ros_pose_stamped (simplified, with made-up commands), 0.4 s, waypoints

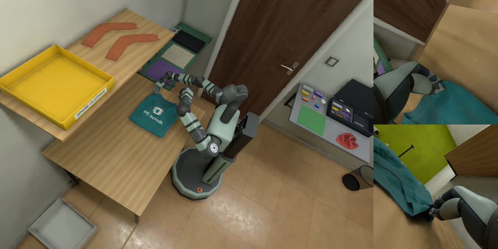R 622 -206 32, 17 66 -73, 19 70 68, 0, tips 11 31 105, 16 42 105, 2 42 106, -11 38 102. L 383 -169 34, 15 41 -90, 16 89 43, 0, tips 13 -29 106, 17 -42 105, 6 -41 107, -10 -39 103. Base. Camera 223 876 1429, 3 -55 -83, -91 -35 20
right_pose: {position: {x: 0.6220, y: -0.2065, z: 0.0316}, orientation: {x: 0.121, y: 0.922, z: 0.365, w: 0.042}}
right_gripper: {position: 0.0000}
right_thumb: {thumb_x: 0.0107, thumb_y: 0.0315, thumb_z: 0.1049}
right_index: {index_x: 0.0162, index_y: 0.0417, index_z: 0.1052}
right_middle: {middle_x: 0.0024, middle_y: 0.0421, middle_z: 0.1060}
right_ring: {ring_x: -0.0108, ring_y: 0.0382, ring_z: 0.1020}
left_pose: {position: {x: 0.3825, y: -0.1688, z: 0.0345}, orientation: {x: 0.095, y: 0.970, z: 0.218, w: 0.058}}
left_gripper: {position: 0.0000}
left_thumb: {thumb_x: 0.0129, thumb_y: -0.0294, thumb_z: 0.1060}
left_index: {index_x: 0.0167, index_y: -0.0416, index_z: 0.1052}
left_middle: {middle_x: 0.0063, middle_y: -0.0411, middle_z: 0.1069}
left_ring: {ring_x: -0.0104, ring_y: -0.0386, ring_z: 0.1025}
base: {forward: 0.0000, left: 0.0000, turn_left: 0.000}

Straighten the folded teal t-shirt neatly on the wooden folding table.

right_pose: {position: {x: 0.6230, y: -0.2069, z: 0.0322}, orientation: {x: 0.126, y: 0.923, z: 0.362, w: 0.042}}
right_gripper: {position: 0.0055}
right_thumb: {thumb_x: 0.0126, thumb_y: 0.0273, thumb_z: 0.1041}
right_index: {index_x: 0.0180, index_y: 0.0513, index_z: 0.1052}
right_middle: {middle_x: 0.0036, middle_y: 0.0515, middle_z: 0.1051}
right_ring: {ring_x: -0.0107, ring_y: 0.0491, ring_z: 0.1019}
left_pose: {position: {x: 0.3799, y: -0.1694, z: 0.0338}, orientation: {x: 0.096, y: 0.974, z: 0.201, w: 0.052}}
left_gripper: {position: 0.0030}
left_thumb: {thumb_x: 0.0123, thumb_y: -0.0287, thumb_z: 0.1049}
left_index: {index_x: 0.0176, index_y: -0.0501, index_z: 0.1063}
left_middle: {middle_x: 0.0042, middle_y: -0.0502, middle_z: 0.1055}
left_ring: {ring_x: -0.0104, ring_y: -0.0495, ring_z: 0.1025}
base: {forward: -0.0001, left: 0.0001, turn_left: 0.000}
